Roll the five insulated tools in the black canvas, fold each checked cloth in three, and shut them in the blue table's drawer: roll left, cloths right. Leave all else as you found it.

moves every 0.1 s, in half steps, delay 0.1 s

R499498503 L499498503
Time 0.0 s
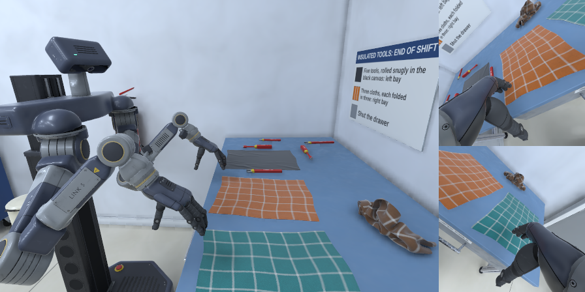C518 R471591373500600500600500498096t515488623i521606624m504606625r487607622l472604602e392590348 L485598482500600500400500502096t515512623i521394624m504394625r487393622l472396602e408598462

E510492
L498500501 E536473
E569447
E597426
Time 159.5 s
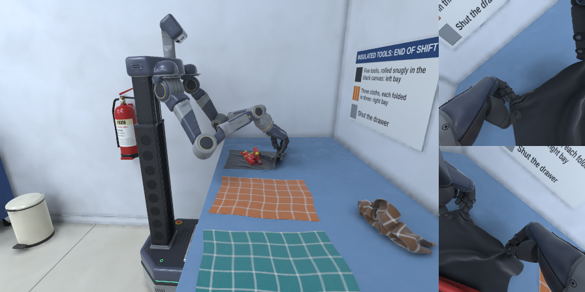C518 R570598528505600507600495496000t516548624i523556627m504548626r488547622l472549610e480574481 L581607570501600493402502519031t515476624i521430626m504430625r487430621l473428609e496579626

L504514500t500504500i500496500m500496500r500496500l500496500
L504514500500502502500
L502514500
L500514500
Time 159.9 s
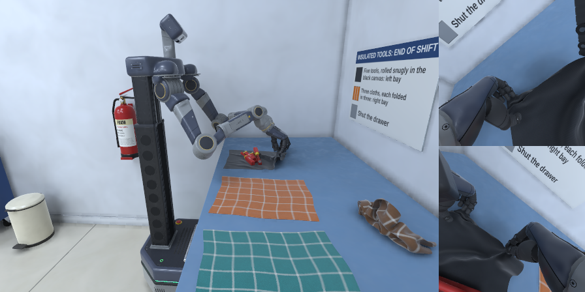C518 R570598528505600507600495496000t516548624i523556627m504548626r488547622l472549610e480574481 L583610570500600493402501520039t515480624i521426625m504426625r487425621l473424610e496578625

L498514500
L498512500
L498510500
L498506500
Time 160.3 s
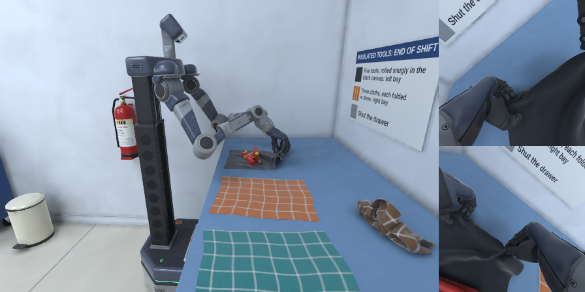C518 R570598528505600507600495496000t516548624i523556627m504548626r488547622l472549610e480574481 L583613570500600493402501520040t515480624i521426625m504426625r487425621l473423610e495579625

L498504502
hold
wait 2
Lt500495500i500505500m500504500r500504500l500503500
L496504500
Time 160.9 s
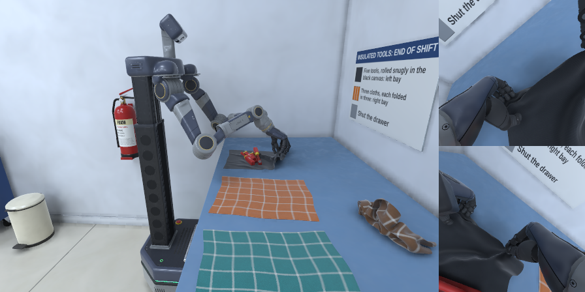C518 R570598528505600507600495496000t516548624i523556627m504548626r488547622l472549610e480574481 L583614570500600493402502520040t515480624i521426625m504426625r487425621l473423610e495579625

Lt500495500i500505500m500504500r500504500l500503500
L494504502t500496500i500505500m500504500r500504500l500504500
Lt500496500i500505500m500504500r500504500l500504500
L494504502t500496500i500505500m500504500r500504500l500504500
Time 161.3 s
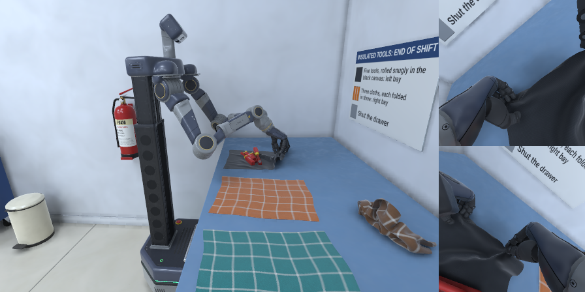C518 R570598528505600507600495496000t516548624i523556627m504548626r488547622l472549610e480574481 L582614570500600493402501520029t515476624i521432625m504431625r487430621l473428610e495579625

Lt500496500i500505500m500504500r500504500l500505500
L496504502t500496500i500506500m500504500r500504500l500505500
L496504502t500496500i500506500m500504500r500504500l500505500
L494504502t500496500i500506500m500504501r500504500l500506500
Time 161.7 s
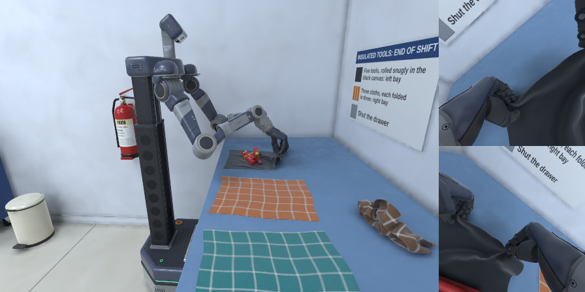C518 R570598528505600507600495496000t516548624i523556627m504548626r488547622l472549610e480574481 L582614570500600493402501520019t515472624i521439626m504436625r487436621l473434610e494579625

Lt500496500i500506500m500504501r500504500l500506500
L494504502t500495500i500506500m500505500r500504500l500506500
Lt500495500i500507499m500505500r500504500l500506500
L494504502t500495500i500507498m500505500r500504500l500506500
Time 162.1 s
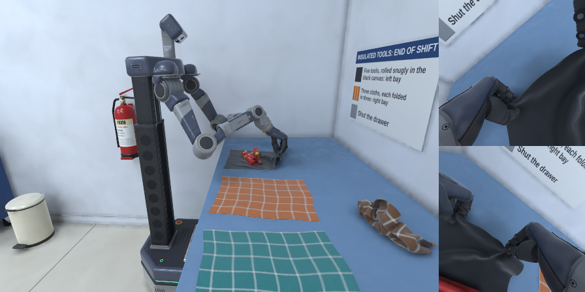C518 R570598528505600507600495496000t516548624i523556627m504548626r488547622l472549610e480574481 L581614570500600493402502520008t515467624i521446626m504442625r487441621l473441610e494580625

Lt500495500m500504501r500504500l500506500
Lt500494500m500504500r500505500l500506499
Lt500493499m500505500r500505500
Lt500498499m500505500r500505500
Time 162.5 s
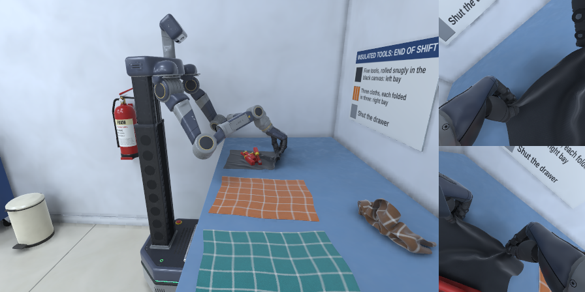C518 R570598528505600507600495496000t516548624i523556627m504548626r488547622l472549610e480574481 L581614570500600493402502520000t515464625i522450625m504448625r487446621l473449609e493580625

Lt500491497i499504499m500502499r500505500
Lt501485495i499507497m500502498
Lt502480494i499509497m500502498
hold
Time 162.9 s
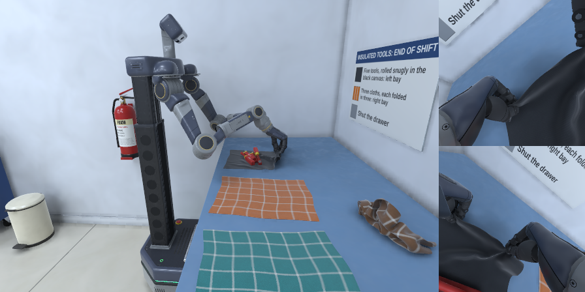C518 R570598528505600507600495496000t516548624i523556627m504548626r488547622l472549610e480574481 L581614570500600493402502520000t515463625i521450626m504451625r487452622l473451609e493580625

hold
L498502500m501504498
L498500502t501482494i498511496
L496494502
L496488502
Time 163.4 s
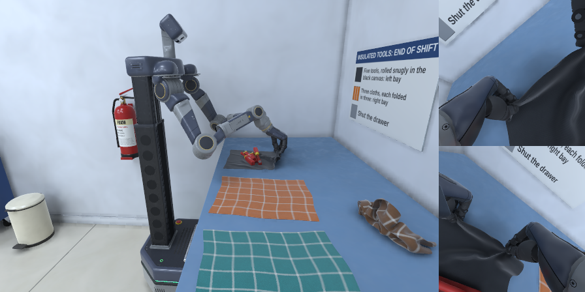C518 R570598528505600507600495496000t516548624i523556627m504548626r488547622l472549610e480574481 L581614570500600493402501520000t515462625i522449626m504450625r487453621l473451609e493580625

L496482502m500505498
L494480504
L494480504
L494482502m501505498e508494506
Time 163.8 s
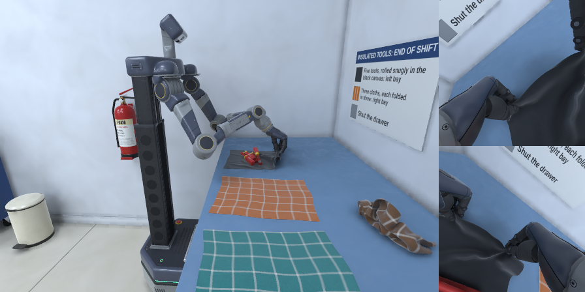C518 R570598528505600507600495496000t516548624i523556627m504548626r488547622l472549610e480574481 L580611571500600493402502520000t515462625i522449626m503450625r487453621l473451609e493580626

L496482500
L496486502
L498490502
L498492502t501481493
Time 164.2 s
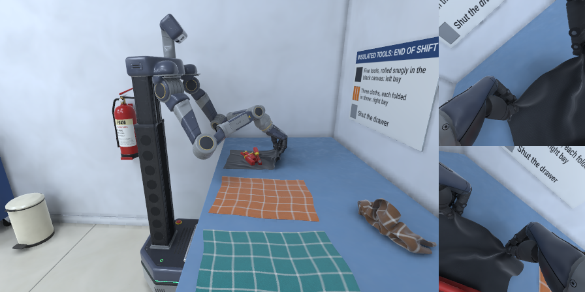C518 R570598528505600507600495496000t516548624i523556627m504548626r488547622l472549610e480574481 L579607571500600493402501520000t515462625i522449626m504450626r487453621l473451609e494579627

hold
hold
hold
R498496500 L496494502
L492490504500498498500
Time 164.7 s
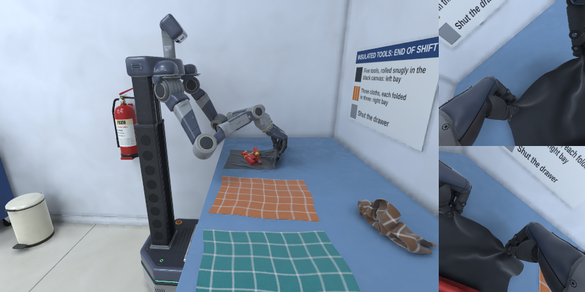C518 R570598528505600507600495496000t516548624i523556627m504548626r488547622l472549610e480574481 L579607571500600493402501520000t515462625i522449626m504450626r487453621l473451609e494579627

R494494500 L488488506
R492492502498500498500 L484486506500500498500
R490490500 L482480506500500496500
R488490500 L478478508
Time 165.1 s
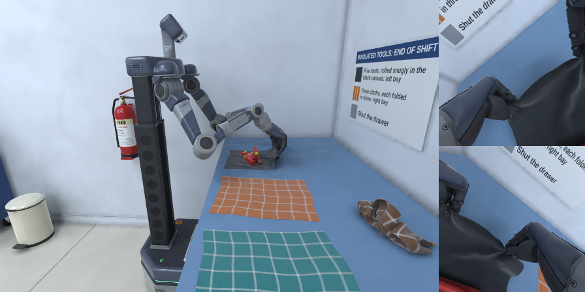C518 R569597528506600507600494496000t516548624i523556627m504548626r488547622l472549610e480574481 L577604572501600493402503519000t515462625i522449626m504450626r487453621l473451609e493580627

R486488500 L476478508500498498500
R484488502500500498500 L476480508498498496500
R482488502 L474480508
R482488500 L474482508500500496500
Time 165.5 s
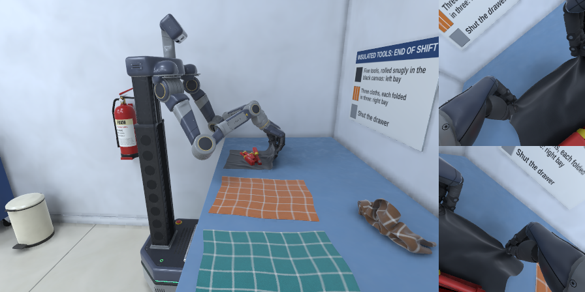C518 R567594528507600506600493496000t516548624i523556627m504548626r488547622l472549610e479575480 L573600574504600492402506518000t515462625i522449626m504450626r487453621l473451609e489582628

R480488500500500498500 L474482506500500496500
R476486500500500496500 L472482506500500496500
R472484500500500496500e486506494 L472482506500500496500
R470484500500500496500 L470484508
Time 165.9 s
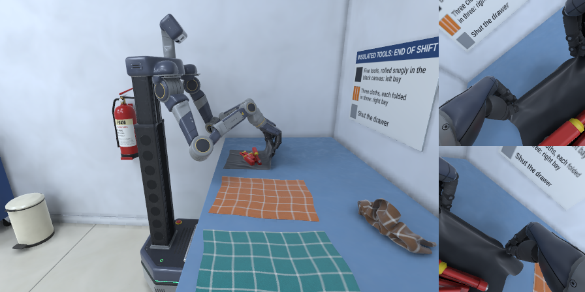C518 R563592528509599506600492496000t516548624i523556627m504548626r488547622l472549610e476576480 L568596575507599492402509518000t515462625i522449626m504450626r487453621l473451609e485584628

R470484502500500496500 L470486506500500496500
R468486500500500496500 L470486506
R466488500500500496500 L470488506500500496500
R466490500500500496500 L468492506498500496500
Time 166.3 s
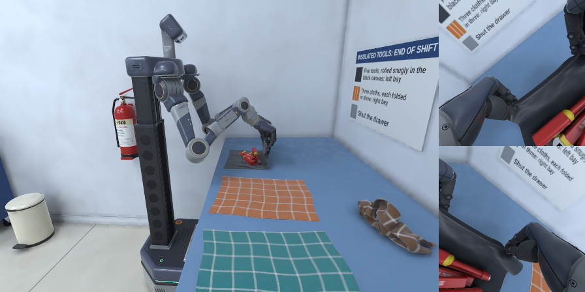C518 R556588528512599507599488496000t516548624i523556627m504548626r488547622l472549610e472579480 L561592576510599491402511518000t515461625i522449626m504450626r487453621l473451609e479587628

R466496502500500496500 L470496506498500496500
R468498500 L470498506500500496500
R468500502498500496500 L470500506500500496500
R466502502e464514508 L470502504500500496500
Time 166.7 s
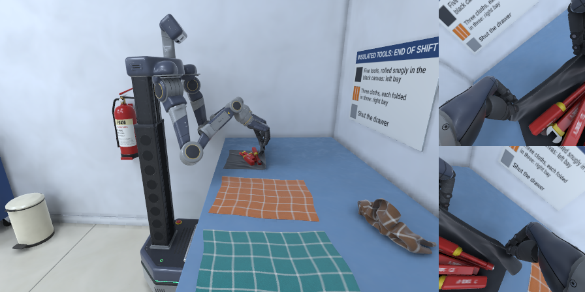C518 R549587528515599507599486496000t516548624i523556627m504548626r488547622l472549610e465582482 L555591577513599490403515518000t515461625i522449626m504450626r487453621l473451609e472589627

R466504502500500496500e460516512 L468502504500500496500
R468506502500500496500e456518518 L468504504500500496500
R468508504500500496500e452520526 L470506504500500496500
R468508504498500496500e448520532 L472504504498500496500
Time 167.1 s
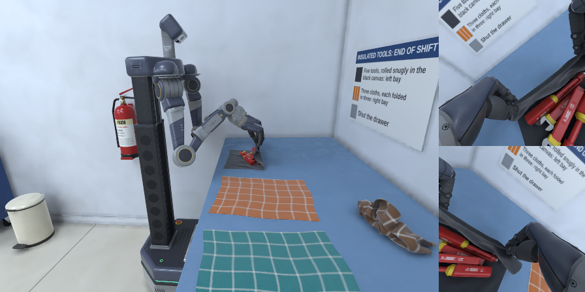C518 R542588529518598507598482496000t517548624i523556627m504548626r488547622l472549610e456586485 L548592578516598490403518518000t515461625i522449626m504450626r487453621l473451609e461591623

R468510502498500496500e442518540 L474506504498500496500
R470508502500500496500e444516542 L476508504500500496500
R474510502500500496500e456506514 L478508504500500496500
R476514502500500496500e470492468 L480510504500500496500
